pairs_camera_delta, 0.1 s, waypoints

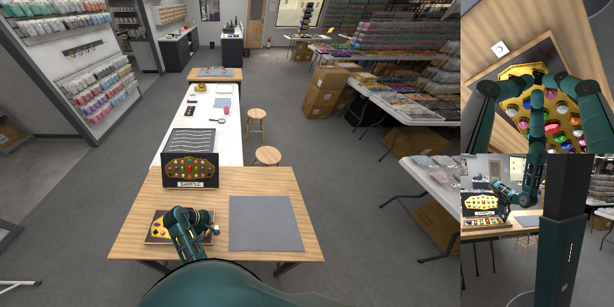R -131 365 727, 0 71 71, -88 34 -34, 14, tips 0 -14 152, 14 8 152, -13 7 153. Base. Head -19 45. Camera 833, 0 -71 -71

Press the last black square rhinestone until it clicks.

position x=+0 y=+2 z=+2 rotation rx=+0.1 ry=-0.1 rz=+0.0 grip=-12 thumb thumb_x=+0 thumb_y=+7 thumb_z=+0 index index_x=-5 index_y=-3 index_z=+0 middle middle_x=+6 middle_y=-4 middle_z=+0 | base forward=+0 left=+0 turn_left=+0.0
